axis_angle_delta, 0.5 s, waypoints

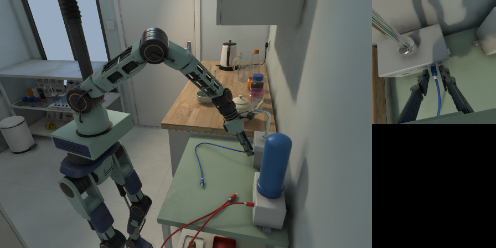R 641 277 69, 46 8 -88, 18 -98 0, 30. Camera 753 -616 716, -37 78 -50, 91 41 -4

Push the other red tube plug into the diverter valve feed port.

position: -1.0 -2.0 3.1; rotation: -0.27 -0.47 0.84 5.7
